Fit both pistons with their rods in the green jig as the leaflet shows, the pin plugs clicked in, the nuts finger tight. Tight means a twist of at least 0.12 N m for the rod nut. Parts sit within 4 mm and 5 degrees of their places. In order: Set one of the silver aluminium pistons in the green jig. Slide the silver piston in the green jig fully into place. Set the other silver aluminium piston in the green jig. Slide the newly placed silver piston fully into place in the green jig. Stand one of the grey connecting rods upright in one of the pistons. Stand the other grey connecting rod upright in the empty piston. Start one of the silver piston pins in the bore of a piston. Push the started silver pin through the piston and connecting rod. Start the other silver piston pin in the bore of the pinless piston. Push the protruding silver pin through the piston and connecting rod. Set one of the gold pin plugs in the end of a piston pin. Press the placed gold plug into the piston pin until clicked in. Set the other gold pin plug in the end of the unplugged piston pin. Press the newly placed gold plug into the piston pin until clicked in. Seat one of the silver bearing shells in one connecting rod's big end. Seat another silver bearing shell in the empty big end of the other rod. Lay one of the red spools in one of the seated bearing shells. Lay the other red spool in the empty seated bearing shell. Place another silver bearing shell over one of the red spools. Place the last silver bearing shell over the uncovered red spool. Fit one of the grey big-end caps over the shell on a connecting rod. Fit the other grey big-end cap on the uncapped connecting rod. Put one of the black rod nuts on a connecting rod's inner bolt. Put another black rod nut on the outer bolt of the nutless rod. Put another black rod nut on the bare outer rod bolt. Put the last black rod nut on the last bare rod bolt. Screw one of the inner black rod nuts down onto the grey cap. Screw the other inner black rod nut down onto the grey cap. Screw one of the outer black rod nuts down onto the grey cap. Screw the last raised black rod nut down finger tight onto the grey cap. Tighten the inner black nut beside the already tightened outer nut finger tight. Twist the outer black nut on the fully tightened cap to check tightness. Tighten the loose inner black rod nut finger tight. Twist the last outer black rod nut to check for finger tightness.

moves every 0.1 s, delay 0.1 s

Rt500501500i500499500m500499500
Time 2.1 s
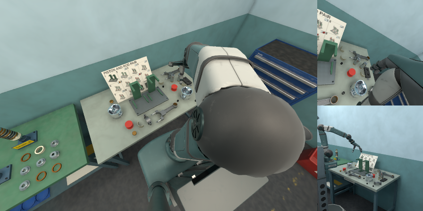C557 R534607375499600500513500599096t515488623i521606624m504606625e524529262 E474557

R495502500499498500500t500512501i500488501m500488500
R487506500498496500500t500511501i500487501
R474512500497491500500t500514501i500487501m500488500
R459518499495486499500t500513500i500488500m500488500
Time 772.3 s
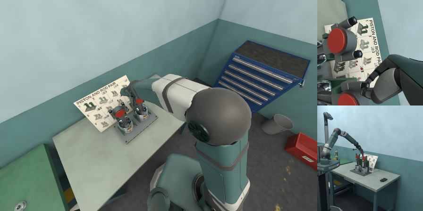C555 R457632362515590542406499535004t515532624i516557625m506544569e525540273 E526555

R500499500
R500499500496504501500m500500497
R501499501493508503500
R501499502490512505500m500500497
R502498502488515506500
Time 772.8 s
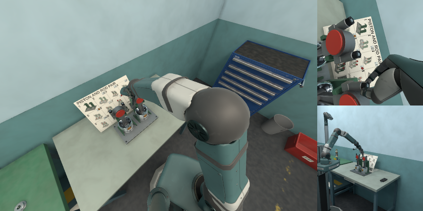C555 R457632362515593535409499542004t514532624i516557625m506544566e525540274 E526555

R502498502488517507500
R502498502488517507500t507536483m500501498
R502499502489517508500
R502499503490517508500
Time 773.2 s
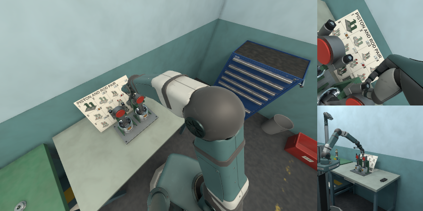C555 R457632362512598515421500562004t511532624i517556625m506545563e525541276 E526555

R503499502492515507500t511537482i506468481
R503499502494512506500
R503499501497507504500
Rt514536483i506468482
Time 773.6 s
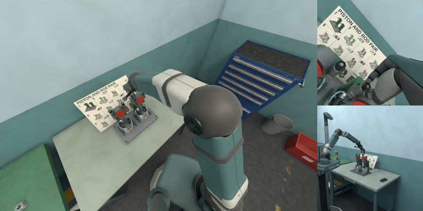C555 R457632362503600504435500576003t508533623i517556625m506545562e525542277 E526555

R502499501499501500500
Rt515537482
hold
Rt512529489i504475488
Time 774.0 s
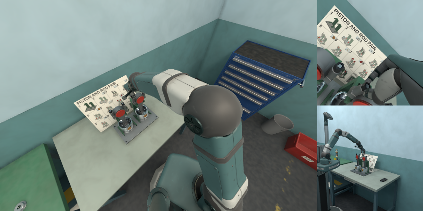C555 R457632362503600502436500577003t509532623i517556625m506545562e525542277 E526555

Rt504510498i501491497
Rt500499500i500501500
Rt500497500i500503500
Rt500496499i500505499
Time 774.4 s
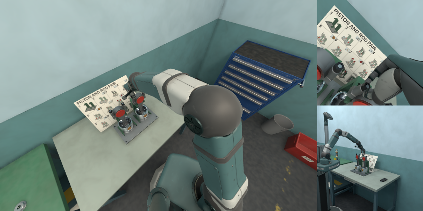C555 R457632362503600502436500577006t509530624i517558625m506545562e525542277 E526555

Rt503492500i499510500m500499505
Rt504494501i498511500m500498507
Rt505497501i499507501m500500506
Ri499502500m500500506
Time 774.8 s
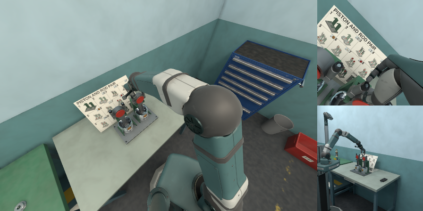C555 R457632362503600502436500577018t512524624i516569625m506544568e525542277 E526555

Rt502501500m500500505
Rm500499504
Rt501501500i500499500m500500502
Rm500500501
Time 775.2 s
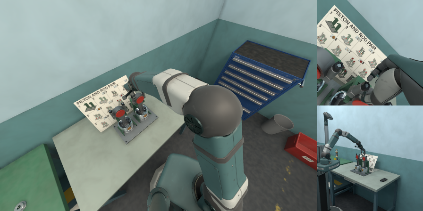C555 R457632362503600502436500577017t515525624i515569625m506544573e525542277 E526555

R500498499
R500492499
R502486501500501500500
R512484511499507502500
R524486520497513505500
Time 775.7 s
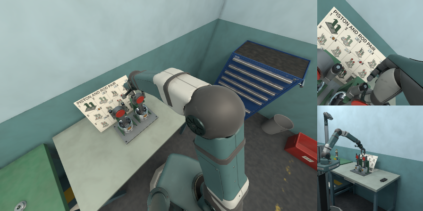C555 R458628363503600502437500578016t515525624i515569625m506543574e526541276 E526555

R533492528496518507500
R535497530496520507500
R529501524497516506500
R521501517498511504500
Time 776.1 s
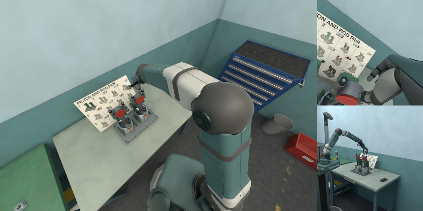C555 R470625373493600497458500591016t515525624i515569625m506543574e530541279 E526555

R512501508499506502500
hold
hold
hold
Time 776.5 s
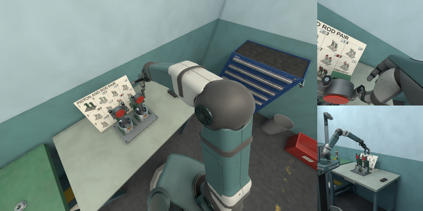C555 R473626376490599496465500594016t515525624i515569625m506543574e531541280 E526555

R501506501501497498500
R500512501501496497500
R500515501501497498500
R500513500
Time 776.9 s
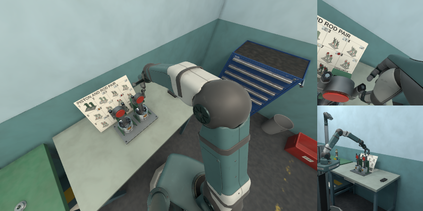C555 R474630376493600497461500592016t515525624i515569625m506543574e530542281 E526555

R501508500
hold
hold
Rt500504500i500496500
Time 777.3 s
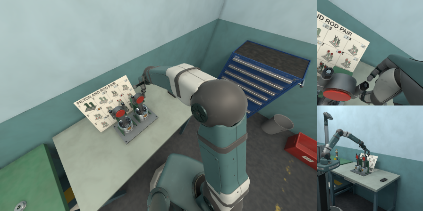C555 R474632377493600497461500592016t515525624i515569625m506543574e530543282 E526555

R500500499
Rt500504500i500496500
Rt500504500i500495500
Rt500504500
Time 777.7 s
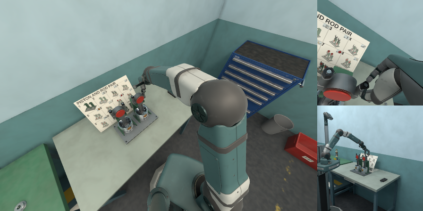C555 R474632376493600497461500592010t515529624i515564625m506544574e530543282 E526555

Rt500504500i500495500
Rt500498500i500495500
Rt500498500i500495500
Rt501508498i501494498
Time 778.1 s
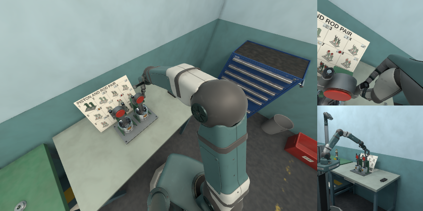C555 R474632376493600497461500592008t515529625i516559626m506544574e530543282 E526555

Rt502523493i503481492m500500498
Rt504535485i506470483m500500497
Rt504537482i507467480
Ri507466480m500500497
Ri507467481m500500497
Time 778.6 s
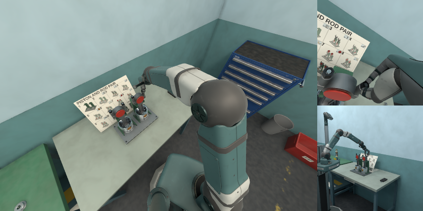C555 R474632376493600497461500592003t515533624i516558625m507544571e530543282 E526555

Rt505536482m500500497
Rm500500497
hold
Rm500500497
R501499500499503502500
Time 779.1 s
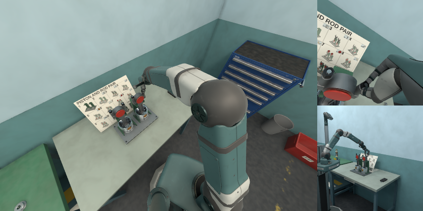C555 R474632376493600497461500592003t515533624i516558625m507544567e530543282 E526555

R501499500498508505500m500500497
R502500500497512508500
R503500500497514510500
R503500500498515511500m500501498
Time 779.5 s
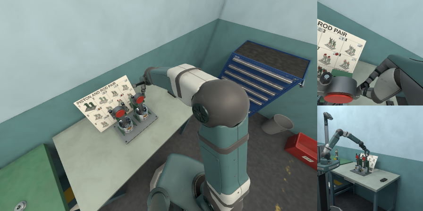C555 R474632376483598495475500597003t513533624i516558625m507544564e531542281 E526555

R503500500498515512500
R504500500498515513500
R504501500499514513500
R504501500500512511500t511536483
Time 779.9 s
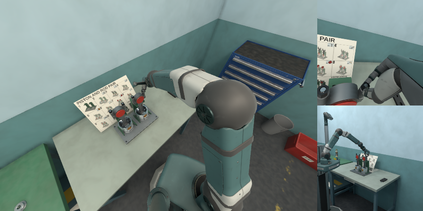C555 R474632376465594499496500600003t510534623i516558625m507545562e532541280 E526555

R503501500500509509500
R502500500500505505500
R502500501500502502500
hold
